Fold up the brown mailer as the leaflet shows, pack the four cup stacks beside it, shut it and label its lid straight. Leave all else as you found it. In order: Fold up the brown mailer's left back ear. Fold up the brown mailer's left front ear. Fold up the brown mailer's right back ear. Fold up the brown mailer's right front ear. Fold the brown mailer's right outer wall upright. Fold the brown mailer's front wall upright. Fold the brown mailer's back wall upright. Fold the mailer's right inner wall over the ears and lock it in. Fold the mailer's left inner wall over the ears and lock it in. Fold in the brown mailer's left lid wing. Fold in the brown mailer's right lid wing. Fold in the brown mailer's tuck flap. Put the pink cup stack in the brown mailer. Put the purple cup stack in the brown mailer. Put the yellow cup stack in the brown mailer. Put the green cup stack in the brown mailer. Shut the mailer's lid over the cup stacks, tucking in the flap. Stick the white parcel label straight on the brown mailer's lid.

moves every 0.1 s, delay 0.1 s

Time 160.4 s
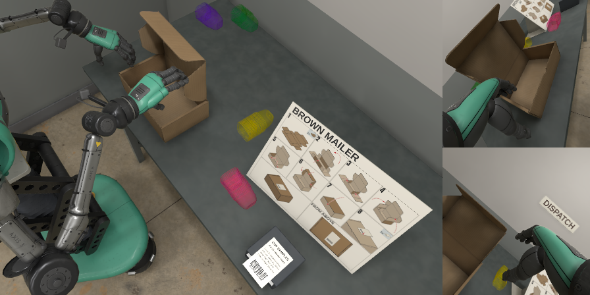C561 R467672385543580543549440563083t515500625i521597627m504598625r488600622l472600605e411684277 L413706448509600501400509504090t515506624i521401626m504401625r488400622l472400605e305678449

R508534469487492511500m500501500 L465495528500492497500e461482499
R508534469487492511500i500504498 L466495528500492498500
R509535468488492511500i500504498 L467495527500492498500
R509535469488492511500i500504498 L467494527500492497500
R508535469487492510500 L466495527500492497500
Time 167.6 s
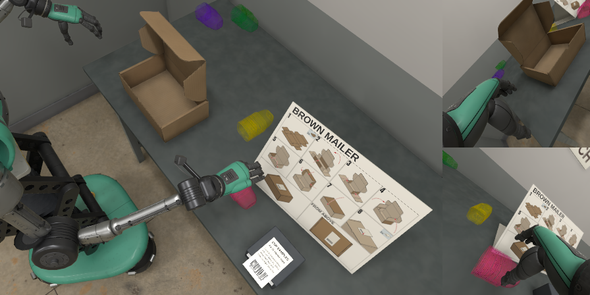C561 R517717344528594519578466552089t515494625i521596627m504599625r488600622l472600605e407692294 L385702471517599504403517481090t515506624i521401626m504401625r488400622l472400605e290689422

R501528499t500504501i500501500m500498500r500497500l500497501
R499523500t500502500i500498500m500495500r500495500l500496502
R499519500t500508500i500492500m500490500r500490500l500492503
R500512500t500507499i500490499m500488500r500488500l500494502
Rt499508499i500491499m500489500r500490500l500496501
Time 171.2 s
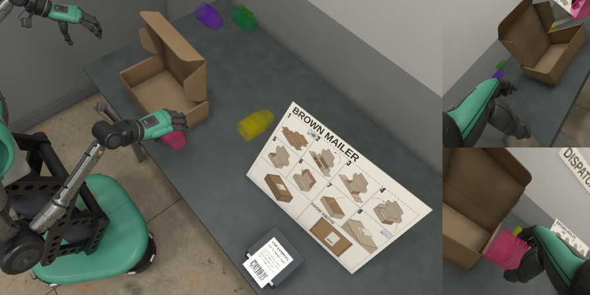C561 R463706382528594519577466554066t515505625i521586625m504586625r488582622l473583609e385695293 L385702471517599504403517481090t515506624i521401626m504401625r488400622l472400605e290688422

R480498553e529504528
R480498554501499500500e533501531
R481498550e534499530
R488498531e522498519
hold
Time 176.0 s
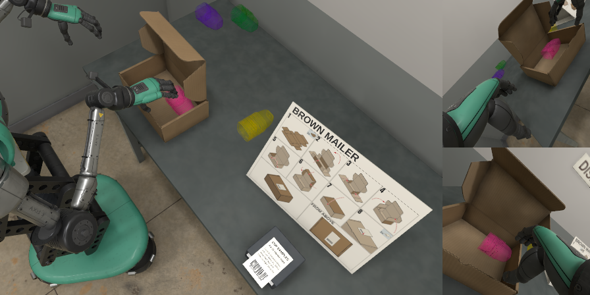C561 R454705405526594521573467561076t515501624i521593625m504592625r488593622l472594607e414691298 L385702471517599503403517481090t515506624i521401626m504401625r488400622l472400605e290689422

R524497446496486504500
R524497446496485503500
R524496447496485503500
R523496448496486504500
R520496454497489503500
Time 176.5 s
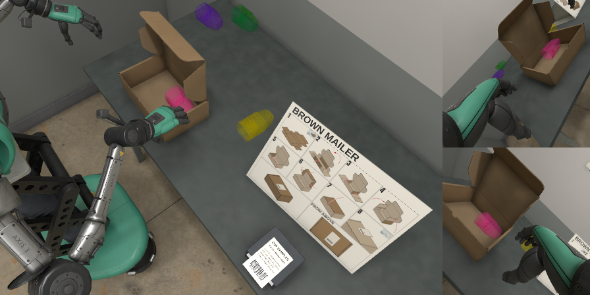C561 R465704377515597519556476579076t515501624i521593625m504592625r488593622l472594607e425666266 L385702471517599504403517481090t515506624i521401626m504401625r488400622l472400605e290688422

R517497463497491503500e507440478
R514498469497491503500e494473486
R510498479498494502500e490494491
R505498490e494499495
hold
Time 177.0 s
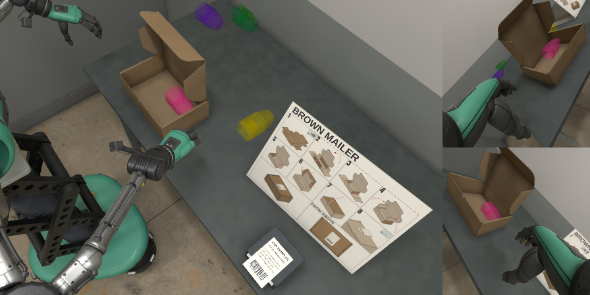C561 R472703359507598516542482589076t515501624i521593625m504592625r488593622l472594607e427641254 L385702471517599503403517481090t515506624i521401626m504401625r488400622l472400605e290688422

hold
hold
Re495511500
Re488525500
R499500500e483535503
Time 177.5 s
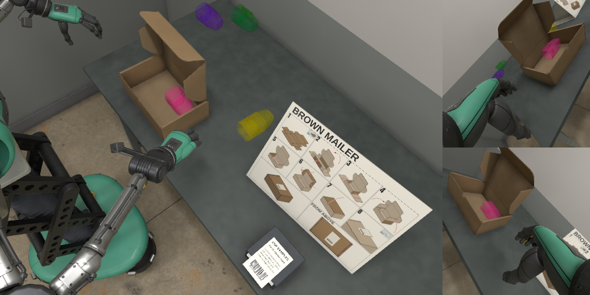C561 R473702359507598516542483589076t515501624i521593625m504592625r488593622l472594607e426643254 L385702471517599504403517481090t515506624i521401626m504401625r488400622l472400605e290688422

Re480539505
R499500501e479541510
Re479541513
Re478540517
Re478540521
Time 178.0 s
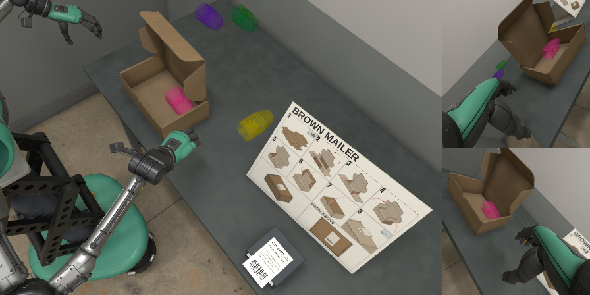C561 R473702358507598516542483589076t515501624i521593625m504592625r488593622l472594607e416662257 L385702471517599504403517481090t515506624i521401626m504401625r488400622l472400605e290688422

Re478538524
R499500500e479535527
Re479532531
R499500501e481528531
R500500501e489517521
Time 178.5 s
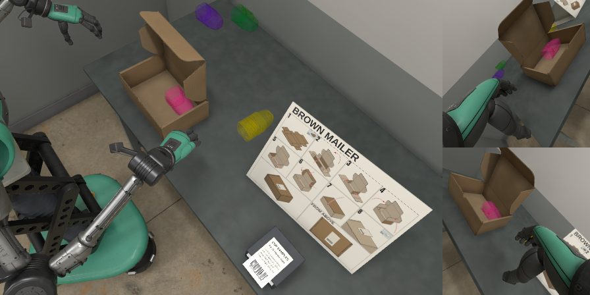C561 R473702358507598516542482589076t515501624i521593625m504592625r488593622l472594607e404682271 L385702471517599504403517481090t515506624i521401626m504401625r488400622l472400605e290688422

hold
hold
hold
B503501497
B511503492
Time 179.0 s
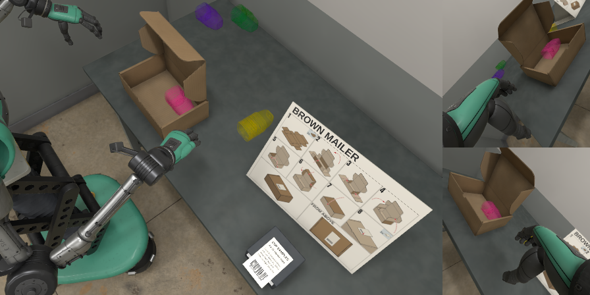C561 R473702358507598516542483589076t515501624i521593625m504592625r488593622l472594607e402686276 L385702471517599504403517481090t515506624i521401626m504401625r488400622l472400605e290688422

B522506484
L502502503499500500500 B531508477
B537510472
B541511470
B542511469
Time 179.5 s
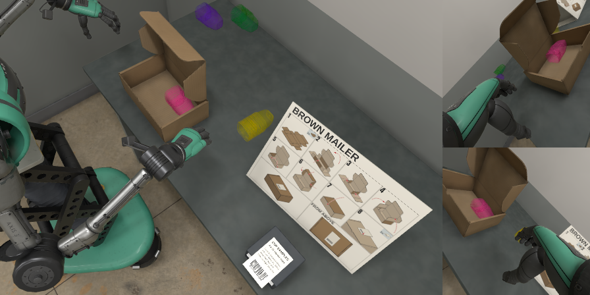C561 R482702361509598515549483586076t515501624i521593625m504592625r488593622l472594607e404686283 L402702480517598502402517488090t515506624i521401626m504401625r488400622l472400605e302688435

B539510471
B533509475
B525507481
B515504488
hold
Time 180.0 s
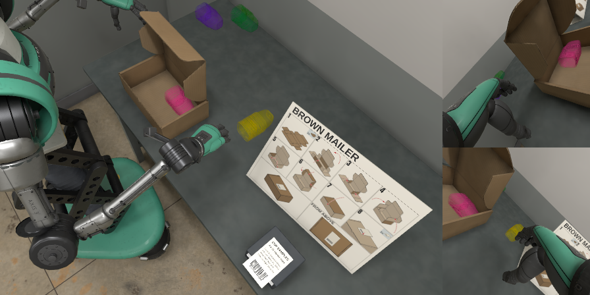C561 R494703364510599514556483581076t515501624i521593625m504592625r488593622l472594607e409686293 L425702489517599500401517497090t515506624i521401626m504401625r488400622l472400605e322688454

hold
hold
hold
hold
hold
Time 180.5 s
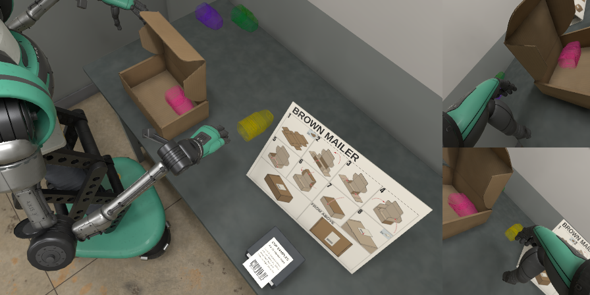C561 R493702363510598514556482581076t515501624i521593625m504592625r488593622l472594607e409686293 L425702488517598500402517498090t515506624i521401626m504401625r488400622l472400605e324688455

hold
hold
hold
hold
hold
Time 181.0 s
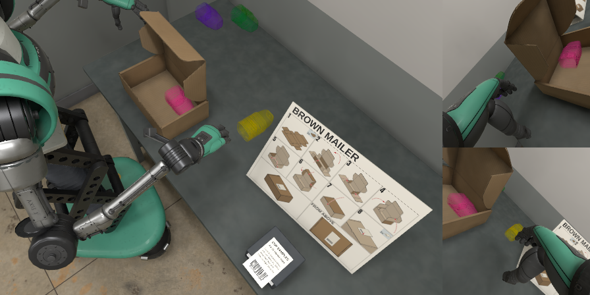C561 R493702363510598514556482581076t515501624i521593625m504592625r488593622l472594607e409686293 L425702488517598500402517498090t515506624i521401626m504401625r488400622l472400605e324688456

R500503500e501500496 L500503501e497500504
R500510500e503503490 L500510500e492503509
R500519500e505509487 L500519500e490508512
R500526500e505513488 L500525500e490512512
R500527500e503514489 L500527500e491513510
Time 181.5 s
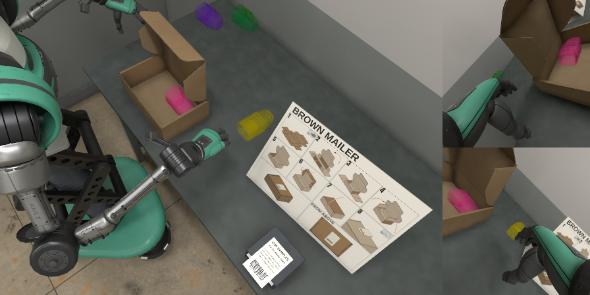C561 R493708363510599514556483581076t515501624i521593625m504592625r488593622l472594607e410687290 L425708489517599500401517498090t515506624i521401626m504401625r488400622l472400605e321690458

R500524500e503514491 L500525500e493514508
R500521500500500500500e504515493 L500521501e495514508
R500520499e504515494 L499520501e495514508
R500519499e504514493 L500519500e495513509
R500515500e505513493 L500515500e495513510
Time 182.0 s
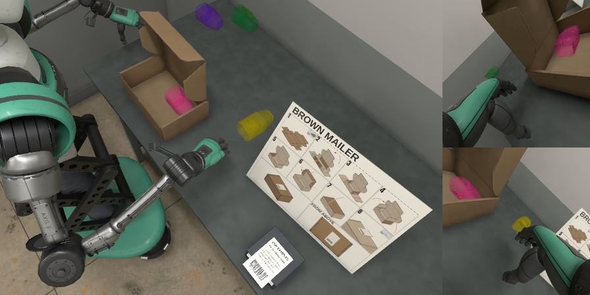C561 R493721363510599514556483581076t515501624i521593625m504592625r488593622l472594607e412695286 L425721489517599500401517498090t515506624i521401626m504401625r488400622l472400605e317697463

Re505508493 Le496507510
hold
hold
hold
hold
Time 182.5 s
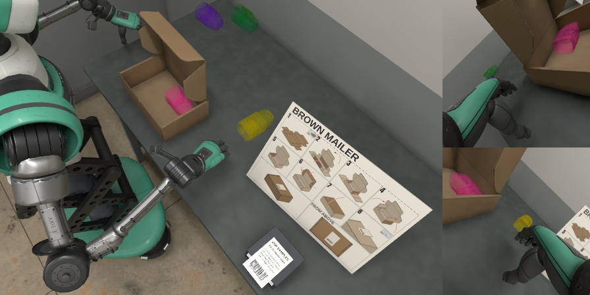C561 R493724363510598514556483581076t515501624i521593625m504592625r488593622l472594607e414698283 L425723489517598500402517498090t515506624i521401626m504401625r488400622l472400605e316700466

R509499509499493496500t500499500i500501500m500501500r500501500l500501500 L514499511501495499500t500501501
R517496518498486492500t500493500i500506500m500507500r500507500l500505498 L529497522501491498500i500499500
R521495522497483490500i500507500l500506497 L537496527501489498500
R521496522497483490500m500506500r500506500 L536497527501489498500
R520495521498483490500 L535496526501489497500
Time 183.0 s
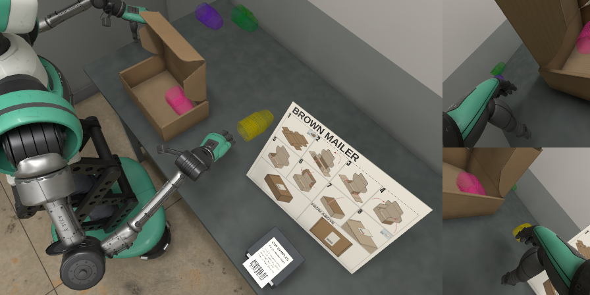C561 R500722370518598513538481591089t515495624i521599625m504598625r487599622l472598606e423697284 L437722497519598503403520486092t514507625i521400626m504401625r488400622l472400605e324702471

R519494521498483490500l500502499 L535495526502489497500
R519494522498483490500 L535495526502489497500
R520495522498483490500 L536496526502489497500
R520495521498483490500 L536496526501489497500
R519495521498483490500 L536495526501489497500
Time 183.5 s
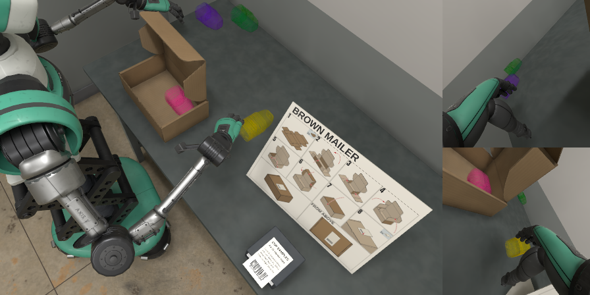C561 R511719381530594516505482598091t515494624i521600625m504600625r487600622l473599605e439694290 L455719511523597509409524468092t515507625i521400626m504401625r488400622l472400605e344705476

R519494522498483490500 L536495526502489497500
R519495522498483490500 L536496526502489497500
R520495521498483490500 L536496526502489497500
R519495521498483490500 L536496526502488497500
R519494521497483490500 L536495526502488497500
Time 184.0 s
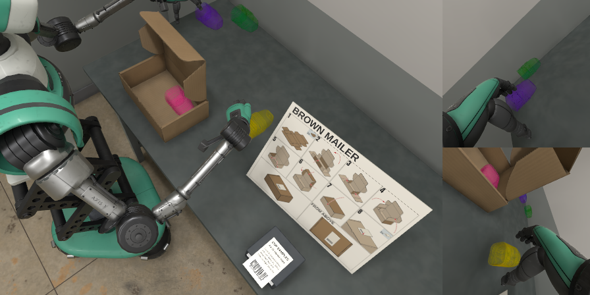C561 R522716392541588523472488595091t515494624i521600625m504600625r487600622l473599605e451694303 L474717526525596516418529451092t515507625i521400626m504401625r488400622l472400605e365704477

R520495520497483490500 L536495525502489497500
R520495520498483490500 L535495525502489497500
R518495519498484491500 L533496523501490498500
R511496513499490494500 L521497514501493498500
R504498505 L508499505501497499500
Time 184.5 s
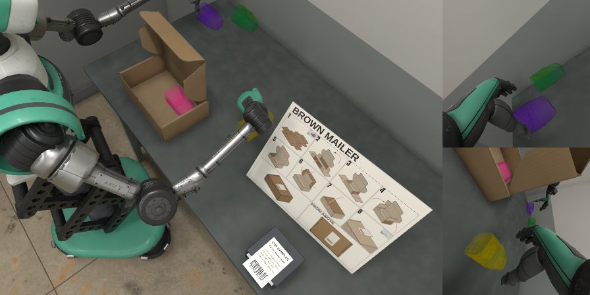C561 R532714403547582532444499583091t515494624i521600625m504600625r487600622l473599605e462690318 L492715539525594522430533437092t515507625i521400626m504401625r488400622l472400605e386695476

hold
hold
R500500499 L500500499
hold
L501501500
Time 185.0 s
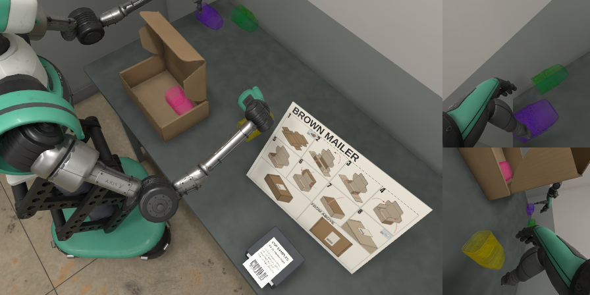C561 R533713403547582533443500582091t515494624i521600625m504600625r487600622l473599605e463689320 L492714539525594523431534436092t515507625i521400626m504401625r488400622l472400605e389694476

L501501501
hold
hold
hold
R501518499499499500500 L499516500
R502534498 L499531500500501500500
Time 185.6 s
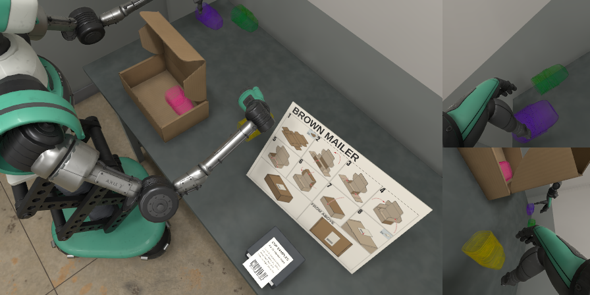C561 R533714403547582533443500582091t515494624i521600625m504600625r487600622l473599605e463689320 L493715540525594523431534436092t515507625i521400626m504401625r488400622l472400605e389693476

R501536499 L499533500
R500527499t500503500i500496500m500498500r500498500l500497501 L500524500t500499500i500502500m500503500r500502500l500501500
R499521500t500508500i500490500m500492500r500492500l500493503 L499520499t500493500i500508500m500508500r500508500l500505502
R499519500t500512500i500487500m500488500r500489500l500489503 L499518499t500489500i500511500m500512500r500512500l500507503
R500512500t500511500i500489500m500488500r500489500l499494502 L500513500t500490500i500510500m500512500r500512500l500506503
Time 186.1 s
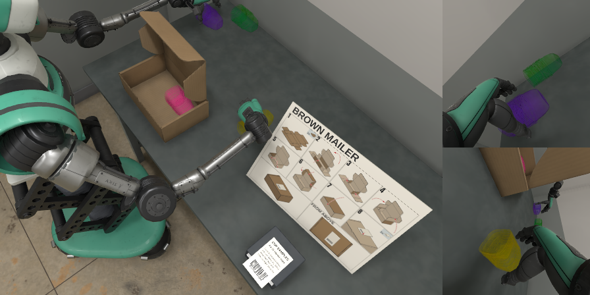C561 R533729403547582533442500582084t515497625i521595625m504597625r487598622l473594607e460693321 L493729540525594523430534437087t515505625i521403626m504403625r488402622l472402605e389696474

R500506500t500504500i500494500m500495500r500496500l499496500 L500509500t500491500i500509500m500505500r500505500l501509503
Rt500504500i500497500m500495500r500496500l499501499 Lt500498500i500504500m500497500r500505500
Rt500502500m500500499r500493500l499499499 Lt500501500i500499500m500501500r499500500l500506501
Rt500507500i500496500m500499500l499500498 Lt501497500i500501500m500503500r500501500
Rt501511500i500494500m500498500 L500502500t501491500i500504500m500505500r500501500
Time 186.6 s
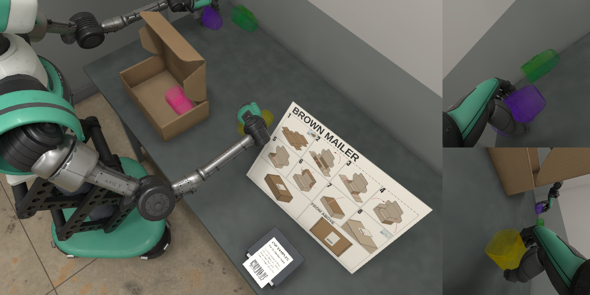C561 R533732403547582533442500582065t515506625i521586625m504586625r488586622l473583611e460694322 L493732539525594523431534437070t515496625i521412626m504411625r487413622l473414610e389696473

Ri500494500r500499500 Lt501489500i500506500
Rt501512500i500492500m500496500l500500499 Lt500490500
Lt500489500i500507500m501505499r500502500l500502500
hold
Rl500499500
Ll501500500
R501497500
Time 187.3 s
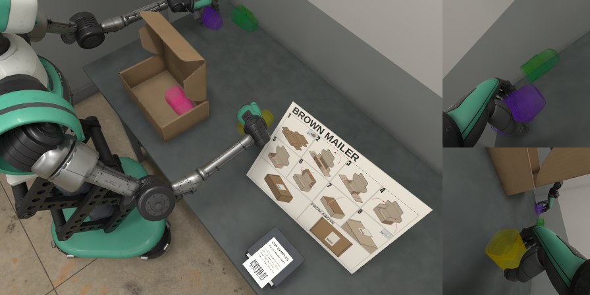C561 R533732403547582533442500582063t515507625i521584625m504585626r487584622l473582609e460694322 L493733540525594523430534437067t515495625i521413625m504414625r487413622l472416609e389696473

R501492500 L500500500
R500479500 L500497500
R500467500 L500492500
R500459499 L500480500
R498458499500501500500 L500467500
